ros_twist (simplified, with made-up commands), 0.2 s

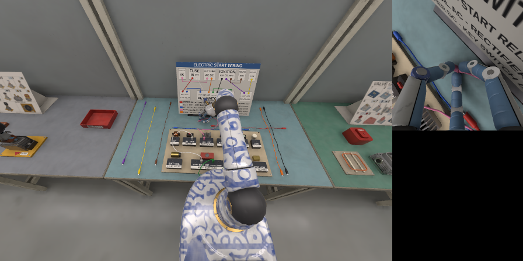R 644 107 16, -5 57 -82, 8 -82 -57, 9, tips 0 -14 147, 11 4 146, -12 4 146. Base. Head 0 55. Camera 11 150 771, 57 0 -82, 0 -100 0

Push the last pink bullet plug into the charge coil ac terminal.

twist: {linear: {x: -0.002, y: 0.002, z: 0.002}, angular: {x: 0.01, y: -0.01, z: 0.00}}
gripper: {position: 0.021}
thumb: {thumb_x: 0.000, thumb_y: 0.000, thumb_z: 0.000}
index: {index_x: 0.005, index_y: 0.022, index_z: 0.005}
middle: {middle_x: -0.006, middle_y: 0.025, middle_z: 0.005}
cmd_vel: {linear: {x: 0.000, y: 0.000}, angular: {z: 0.00}}
head: {pan: 0.00, tilt: 0.00}
